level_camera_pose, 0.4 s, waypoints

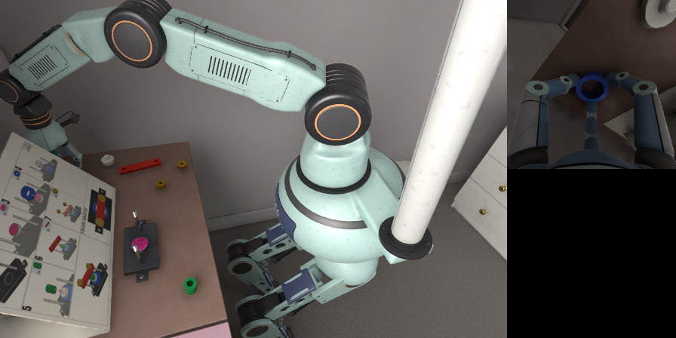R -494 593 626, 0 100 0, 54 0 -84, 47, tips 0 -30 147, 28 16 147, -27 16 147. Base. Camera 610, 4 67 74, 100 -5 0
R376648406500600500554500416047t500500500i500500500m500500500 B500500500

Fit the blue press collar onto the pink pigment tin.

R377647406500600500554500416030t500510497i487492495m513493495
